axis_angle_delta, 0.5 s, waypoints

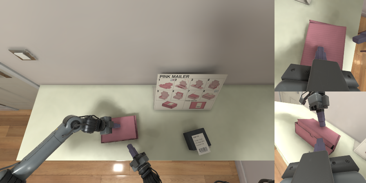R 213 33 102, 89 39 -25, 46 -75 48, 0. L 346 88 100, -5 -57 -82, -100 8 0, 0. Base. Head -12 68. Camera 216 -12 928, 37 -8 -92, -21 -98 0

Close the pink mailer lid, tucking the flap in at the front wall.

right position: -2.1 -6.0 0.9; rotation: 0.52 -0.81 -0.26 0.2; gripper: 0.0
left position: 0.0 0.0 -1.5; rotation: 0.54 -0.53 0.65 0.1
base: 0.0 0.0 0.0
